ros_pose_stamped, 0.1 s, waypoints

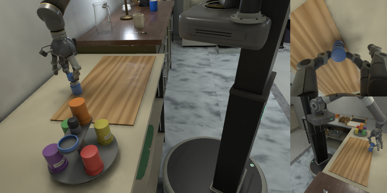R 613 339 115, 0 0 -100, 100 -8 0, 41, tips 0 -34 175, 30 96 176, 0 31 177, -30 95 176. Base. Camera -182 800 533, 52 -64 -56, -81 -58 -8
pose: {position: {x: 0.6133, y: 0.3395, z: 0.1146}, orientation: {x: 0.734, y: 0.679, z: -0.001, w: 0.002}}
gripper: {position: 0.0410}
thumb: {thumb_x: 0.0000, thumb_y: -0.0335, thumb_z: 0.1750}
index: {index_x: 0.0303, index_y: 0.0961, index_z: 0.1760}
middle: {middle_x: 0.0000, middle_y: 0.0308, middle_z: 0.1774}
ring: {ring_x: -0.0303, ring_y: 0.0947, ring_z: 0.1765}
base: {forward: 0.0000, left: 0.0000, turn_left: 0.000}

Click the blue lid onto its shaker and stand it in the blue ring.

pose: {position: {x: 0.6134, y: 0.3388, z: 0.1048}, orientation: {x: 0.733, y: 0.681, z: -0.001, w: -0.002}}
gripper: {position: 0.0270}
thumb: {thumb_x: 0.0000, thumb_y: -0.0115, thumb_z: 0.1681}
index: {index_x: 0.0303, index_y: 0.0956, index_z: 0.1763}
middle: {middle_x: 0.0000, middle_y: -0.0027, middle_z: 0.1644}
ring: {ring_x: -0.0303, ring_y: 0.0946, ring_z: 0.1766}
base: {forward: -0.0002, left: 0.0000, turn_left: 0.000}
